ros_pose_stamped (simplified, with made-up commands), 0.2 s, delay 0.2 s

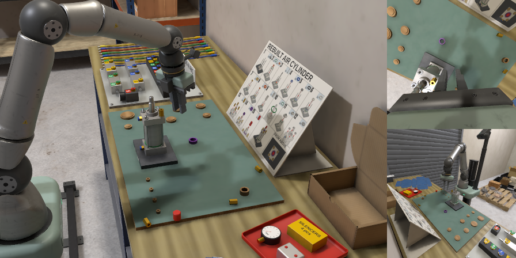R 521 189 1056, 13 8 -99, 54 -84 0, 19. Base. Camera 244 -1004 1667, 23 84 -49, 96 -26 -1
pose: {position: {x: 0.5207, y: 0.1893, z: 1.0562}, orientation: {x: -0.956, y: -0.283, z: -0.073, w: 0.023}}
gripper: {position: 0.0194}
base: {forward: 0.0000, left: 0.0000, turn_left: 0.000}

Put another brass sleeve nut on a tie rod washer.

pose: {position: {x: 0.5666, y: 0.1579, z: 1.0430}, orientation: {x: -0.905, y: -0.399, z: -0.134, w: 0.060}}
